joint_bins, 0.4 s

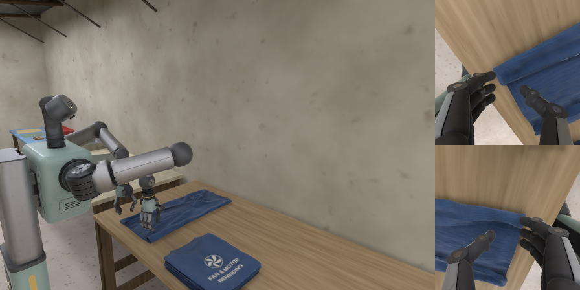R joints 105 29 -116 129 -69 -6 -11, 399 -123 90, 9 -1 -100, -95 -31 -8, 42, tips 0 -30 144, 23 29 146, 0 29 147, -23 29 146. L joints 103 30 -114 129 -69 -1 -26, 378 119 87, -1 -1 -100, 85 -52 0, 42, tips 0 31 145, 23 -29 147, 0 -29 146, -23 -29 147. Torso joints 722. Base. Camera -251 -1200 804, 70 68 -24, 70 -72 1

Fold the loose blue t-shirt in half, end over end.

121 129 129 124 129 132 152 85 128 128 128 128 128 128 128 128 128 128 128 128 123 133 130 127 126 124 175 85 128 128 128 128 128 128 128 128 128 128 128 128 128 128 128 128
